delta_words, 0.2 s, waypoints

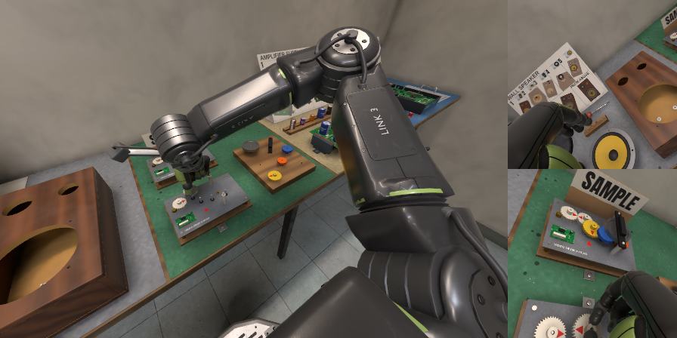R -167 372 328, -3 99 -14, -20 13 97, 1, tips 18 34 106, 18 56 109, 7 45 63, -10 42 56, -22 42 51. L -414 80 -79, 0 100 0, 55 0 -84, 96, tips 15 12 123, 21 -106 124, 4 -106 125, -13 -107 122, -28 -104 102. Base. Head -33 42. Camera 434, 0 67 74, 100 0 0

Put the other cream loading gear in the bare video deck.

R left 1 down 6 tipaway 0 close 1t500505497i501493496m500500500r500500500l500500500 L right 0 tipaway 0 B500500500 E501500
